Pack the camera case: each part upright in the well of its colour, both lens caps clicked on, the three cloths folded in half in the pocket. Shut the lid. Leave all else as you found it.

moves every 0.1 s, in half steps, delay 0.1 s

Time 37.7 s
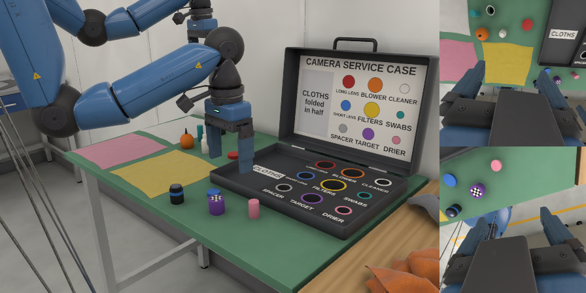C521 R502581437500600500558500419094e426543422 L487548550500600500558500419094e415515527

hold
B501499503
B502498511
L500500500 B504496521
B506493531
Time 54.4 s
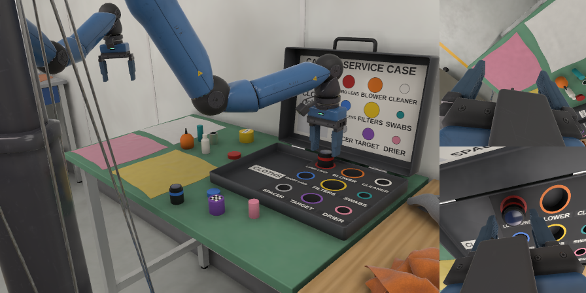C521 R568604508500600500566500425058e492556486 L404568615500600500600500491094e374535546

R496482501
R498494500
hold
hold
R483500509
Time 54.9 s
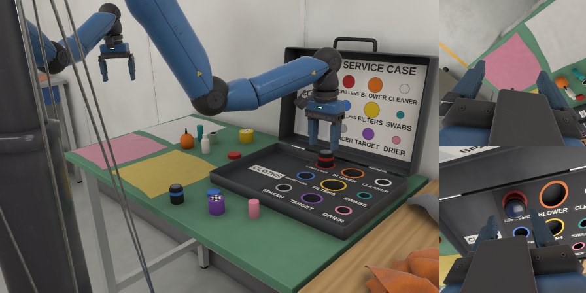C521 R568603508500600500566500425058e492556486 L404568616500600500600500491094e374535546

R465498521
R445498535
R429500544500500498497
R423500547
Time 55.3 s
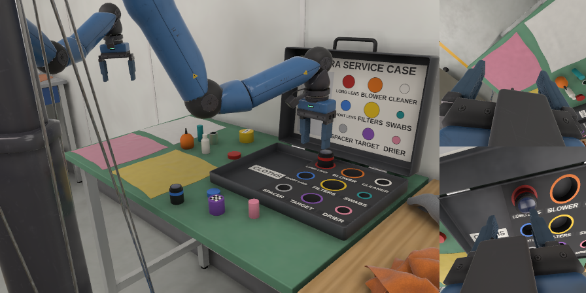C521 R556602515501600500566499425058e483559486 L404568616500600500600500491094e374535546

R423500547
R423500547
R423500547
R423500547
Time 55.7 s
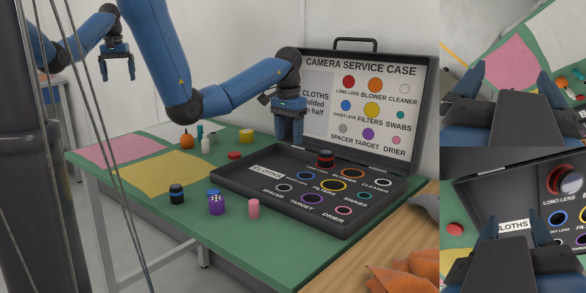C521 R541602524501600500566499425055e472562485 L404568616500600500600500491094e374535546

R423498547500498502500
R423498547
R423500547500500502497
R423500545
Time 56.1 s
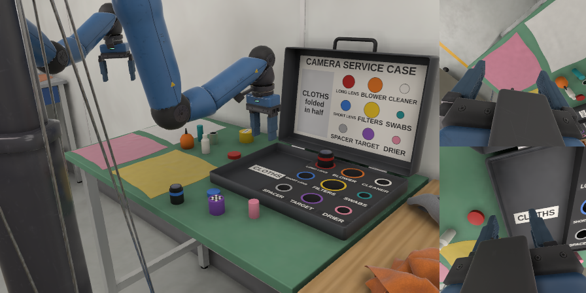C521 R524602535501600500567499425055e465563484 L404568616500600500600500491094e374535546

R423498547
R423500547
R423500547
R423498547
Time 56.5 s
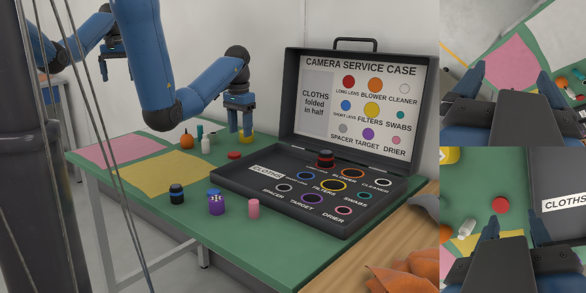C521 R507602545501600499566499425052e461564483 L404568616500600500600500491094e374535546

R424498549
R424500549
R427500546500500502497
R442498537
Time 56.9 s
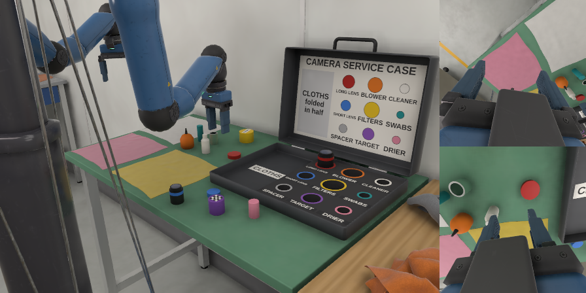C521 R490602555501600499566499425052e459564485 L404568616500600500600500491094e374535546

R458498528
R478500514
R493500503
hold
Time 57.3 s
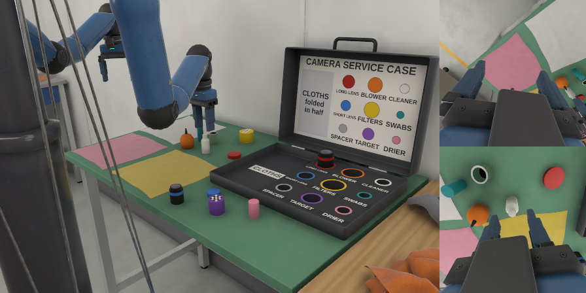C521 R482602560500600499566499425049e459563487 L404568616500600500600500491094e374535546

hold
hold
hold
R500510500
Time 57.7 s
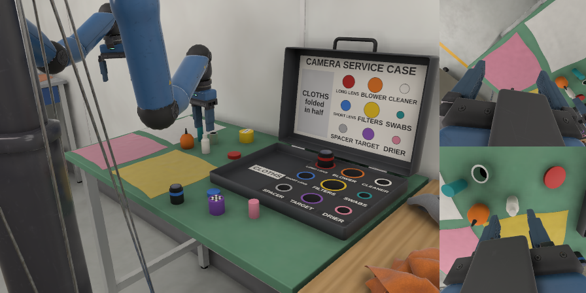C521 R482602560500600500566500425049e459563487 L404568616500600500600500491094e374535546

R500520500500500500497
R500532500
R500540500502498500500
R500544498
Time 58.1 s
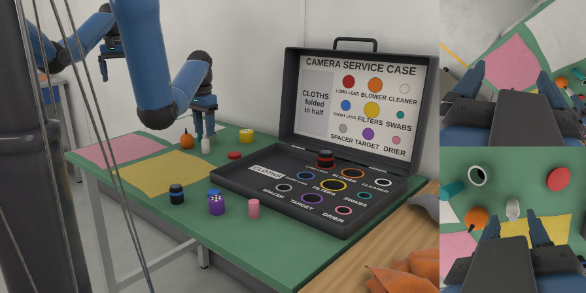C521 R482609561500600500567500426048e459564486 L404568616500600500600500491094e374535546

R500542500
R500532500
R500522500
R500512500
